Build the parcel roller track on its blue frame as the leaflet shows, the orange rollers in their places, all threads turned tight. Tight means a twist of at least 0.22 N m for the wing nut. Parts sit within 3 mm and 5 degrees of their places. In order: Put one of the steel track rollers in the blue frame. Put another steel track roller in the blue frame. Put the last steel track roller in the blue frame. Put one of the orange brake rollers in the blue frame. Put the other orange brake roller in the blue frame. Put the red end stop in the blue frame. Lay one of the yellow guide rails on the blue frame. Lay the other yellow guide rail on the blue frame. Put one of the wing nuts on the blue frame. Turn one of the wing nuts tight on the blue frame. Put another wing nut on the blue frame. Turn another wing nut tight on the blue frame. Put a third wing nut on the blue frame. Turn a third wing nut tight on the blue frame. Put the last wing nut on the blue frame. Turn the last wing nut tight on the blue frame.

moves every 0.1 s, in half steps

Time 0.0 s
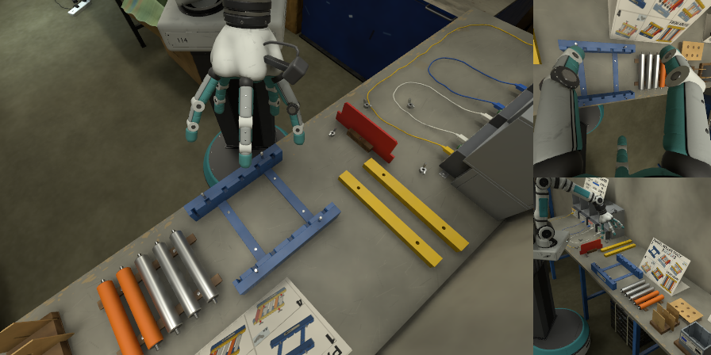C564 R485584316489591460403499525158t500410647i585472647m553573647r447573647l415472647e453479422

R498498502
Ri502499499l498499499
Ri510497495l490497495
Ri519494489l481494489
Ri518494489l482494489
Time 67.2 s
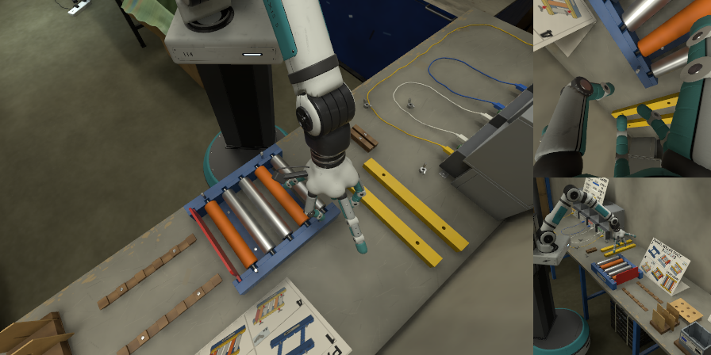C564 R530634298517594471578505562049t500468646i613464629m519527646r481526647l387463629e477508383

R605498522516498499500
R605500520520498503500
R605502520522498508500
R605512520523498510500
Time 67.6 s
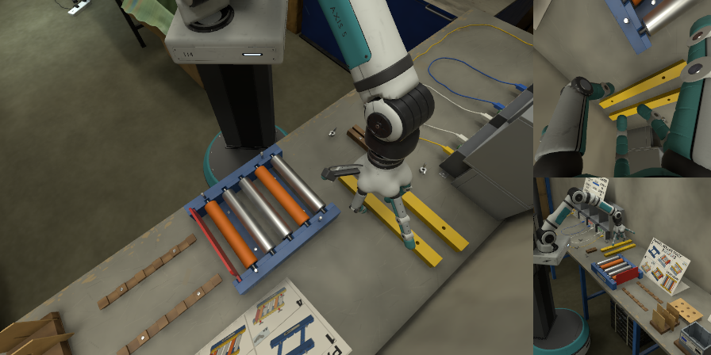C564 R554635303513598486578499563049t500468646i613464629m519527646r481526647l387463629e489517380

R601526519523498512500
R587548516519500511500
R571568515515500509500
R547584511512500505500
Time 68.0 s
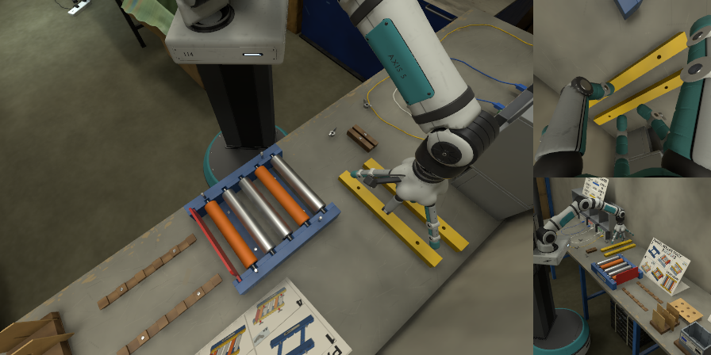C564 R572647306504600500578497563049t500468646i613464629m519527646r481526647l387463629e503537373

R526588506506500502500
R508572503504500500500
R502550502502500500500
R498524502
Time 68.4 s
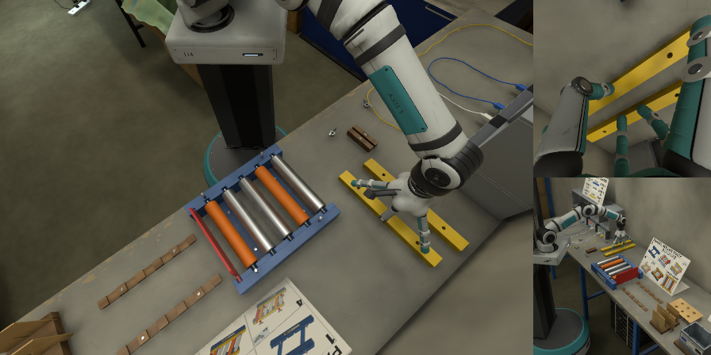C564 R574662306503600503578496563049t500468646i613464629m519527646r481526647l387463629e508552370

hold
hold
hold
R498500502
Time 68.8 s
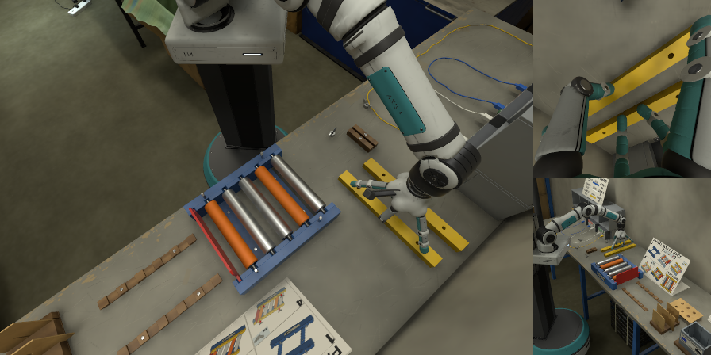C564 R574662307503600503578496563049t500468646i613464629m519527646r481526647l387463629e508552370

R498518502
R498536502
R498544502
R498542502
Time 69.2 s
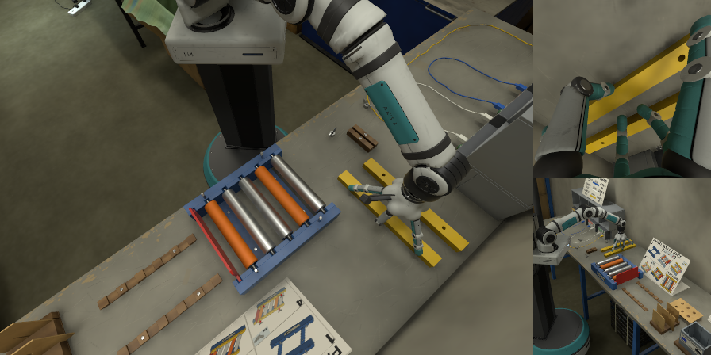C564 R574670306503600503578496563049t500468646i613464629m519527646r481526647l387463629e509557369

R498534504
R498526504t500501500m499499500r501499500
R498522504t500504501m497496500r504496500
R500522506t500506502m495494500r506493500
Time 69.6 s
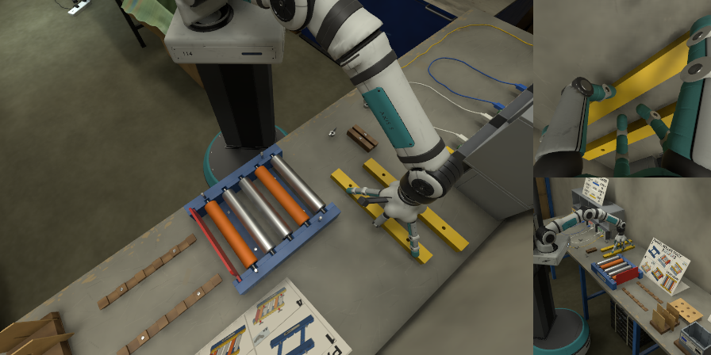C564 R573673306502600501578497563043t500473645i613464629m518525646r483524647l387463629e510560368

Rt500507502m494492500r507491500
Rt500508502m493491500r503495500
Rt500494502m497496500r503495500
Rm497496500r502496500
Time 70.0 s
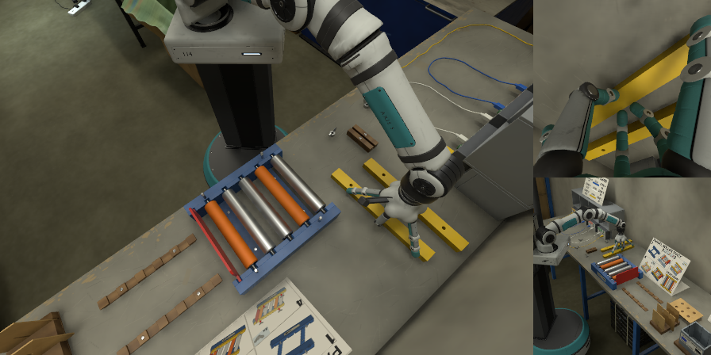C564 R574673306502600501578498563027t500478645i613464629m512517647r487517647l387463629e510560368

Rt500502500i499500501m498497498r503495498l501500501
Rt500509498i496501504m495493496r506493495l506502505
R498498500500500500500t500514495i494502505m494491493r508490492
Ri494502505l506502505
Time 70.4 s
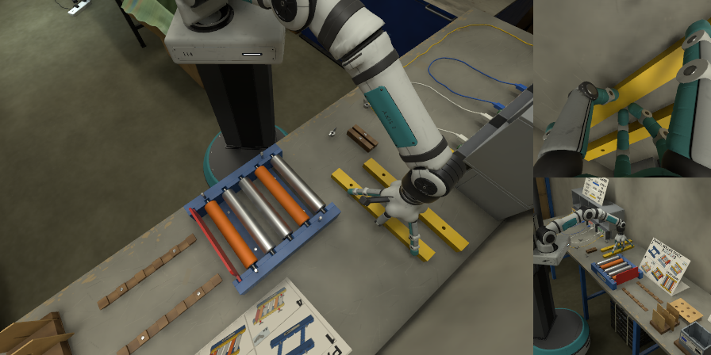C564 R574673306501600500578499563023t500478645i609465633m509516645r491516646l392465633e510560369

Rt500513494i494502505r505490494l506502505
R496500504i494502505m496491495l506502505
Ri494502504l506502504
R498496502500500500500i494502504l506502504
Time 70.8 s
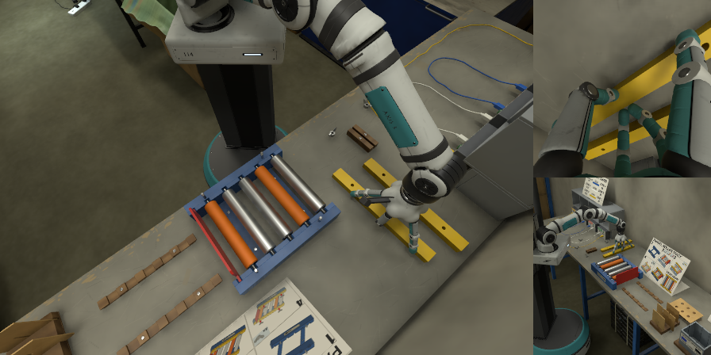C564 R574673306502600500578499563023t500479645i601467638m509516645r492516645l399467639e510560369

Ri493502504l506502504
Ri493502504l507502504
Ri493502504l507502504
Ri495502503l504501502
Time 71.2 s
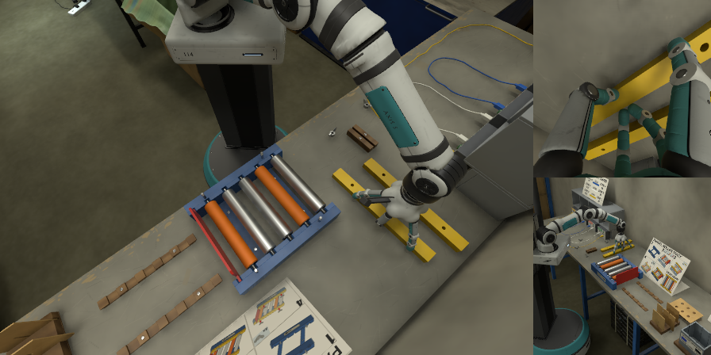C564 R574672306501600500578499563022t500479645i594470643m509516645r492516645l407470643e510560369

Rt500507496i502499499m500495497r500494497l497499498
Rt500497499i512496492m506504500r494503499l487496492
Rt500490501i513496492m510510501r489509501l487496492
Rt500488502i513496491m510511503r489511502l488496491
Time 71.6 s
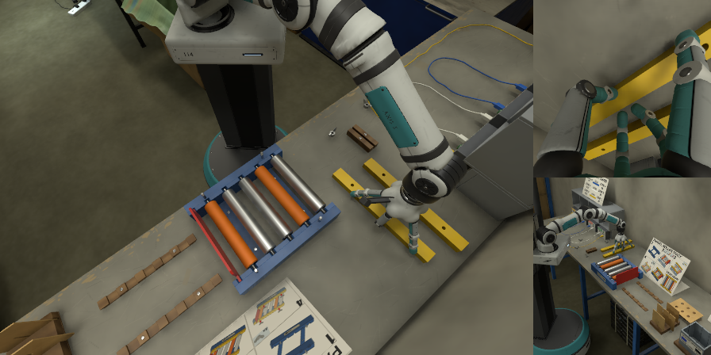C564 R574672305501600501578499563036t500473645i604466636m515521645r485520645l395466636e510560369

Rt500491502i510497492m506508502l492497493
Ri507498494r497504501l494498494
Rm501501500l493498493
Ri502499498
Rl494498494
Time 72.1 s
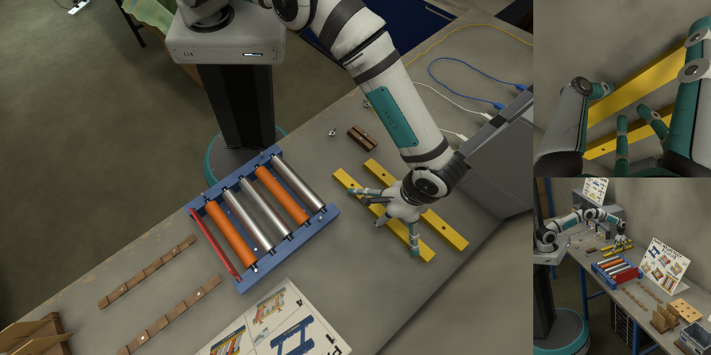C564 R574672305501600501578499563050t500467647i612464630m519527647r481526647l391465633e510560369

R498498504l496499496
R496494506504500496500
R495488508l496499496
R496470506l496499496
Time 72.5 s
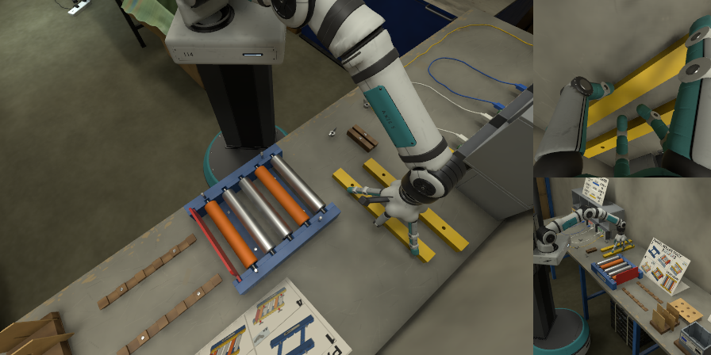C564 R574671306503600503578496563050t500467647i613463629m519527647r481526647l391465632e509558368

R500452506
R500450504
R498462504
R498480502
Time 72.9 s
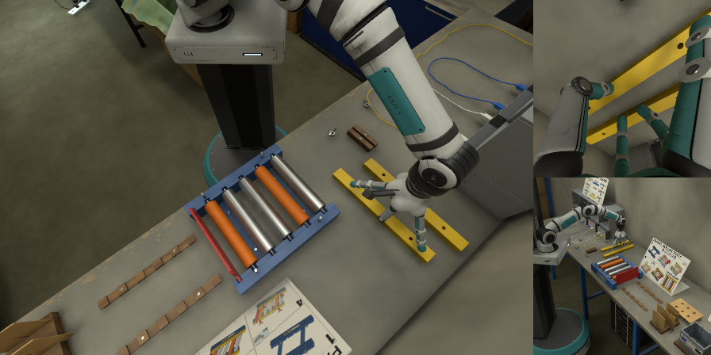C564 R574662307503600502578496563050t500467647i613463629m519527647r481526647l390465632e508552370

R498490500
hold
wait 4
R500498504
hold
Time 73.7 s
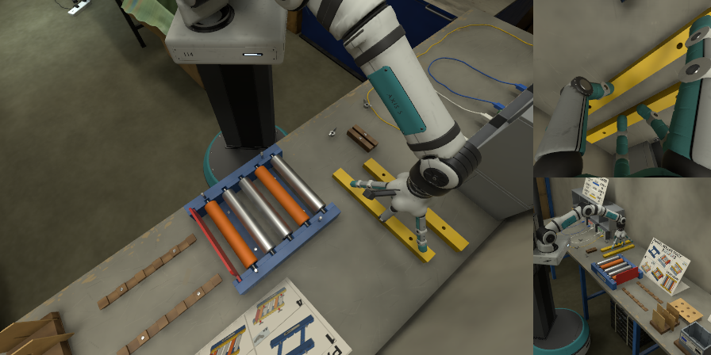C564 R574662307503600503578496563050t500467647i613463629m519527647r481526647l390465632e508552370

hold
hold
R485516511
R477534516500498498500
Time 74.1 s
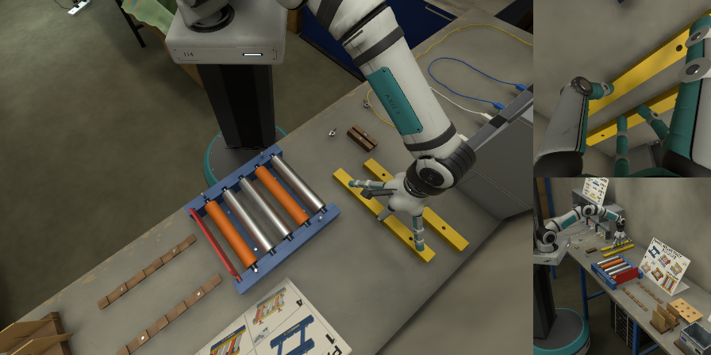C564 R572665308503600503577496563050t500467647i613463629m519527647r481526647l390465632e508551370

R479544517
R485544511500498500500
R492540505
R498528502t500502500m499498500r501498500l497499497
